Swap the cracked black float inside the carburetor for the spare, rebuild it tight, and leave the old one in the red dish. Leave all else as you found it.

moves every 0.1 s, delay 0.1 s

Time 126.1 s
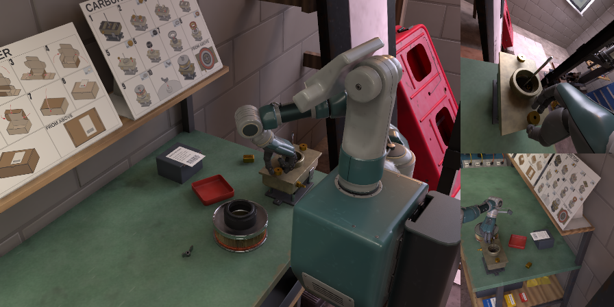C534 R529712544500600500594500533027t515526624i524568625m506567625r490540566l478539560e584647533

R500499498500499500500m500495500
Rt500504500i500496500m500495500
R500499498500498500500t500499500i500496500m500501500
R500499498500496500500i500496500
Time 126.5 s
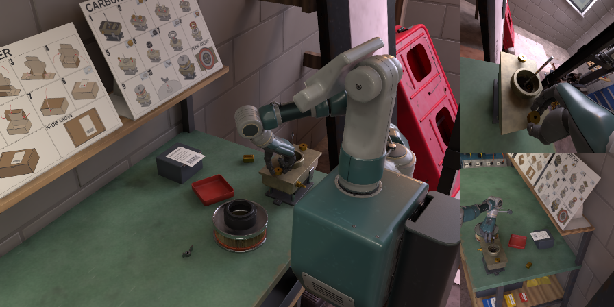C534 R529712544500600500594500534020t515528625i524564625m506563626r490540566l478539560e583647533

R500500499501489500500t500508498i499498499m500495498l501500499
R500500499501480500500t501514496i499496498m500492497r500500497l501500497
R500499498501465500500t500510498i499498499m500494498
R500499499501452500500t500511497i499496499m500494498r500500497l501500497
